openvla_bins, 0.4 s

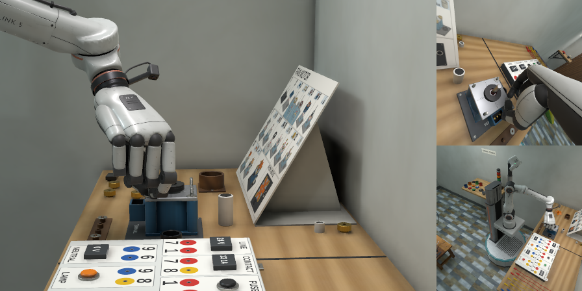R -120 90 1188, 0 98 19, 61 15 -78, 0, tips 24 50 155, 26 79 157, 9 63 92, -15 60 82, -31 59 74. Base. Camera 390, 0 -98 -19

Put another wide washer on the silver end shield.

128 114 126 128 128 128 10 128 126 128 127 132 128 128 128 130 128 127 131 127 128 129 128 128 128
